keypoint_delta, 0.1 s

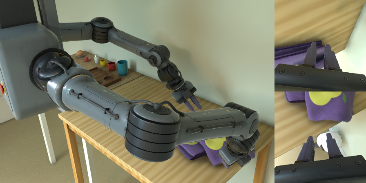R 272 686 765, 8 85 52, 87 -31 38, 32. L 217 703 1118, 57 81 -12, 79 -50 36, 22. Base. Camera 777, -3 47 88, 100 5 0

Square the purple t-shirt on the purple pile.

R468495509522508486520502486 L500500500 B500500500
